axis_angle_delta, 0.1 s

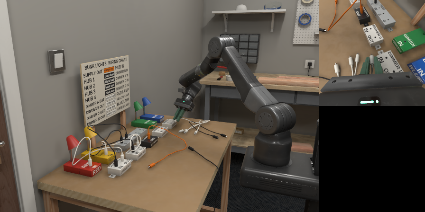R 578 -272 61, 26 62 -74, 94 -33 6, 12. Base. Camera 81 1183 567, 37 -89 -27, -92 -38 -1

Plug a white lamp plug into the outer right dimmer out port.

position: 0.8 -0.5 1.9; rotation: -0.83 0.05 0.55 13.8; gripper: 0.0
base: 0.0 0.0 0.0
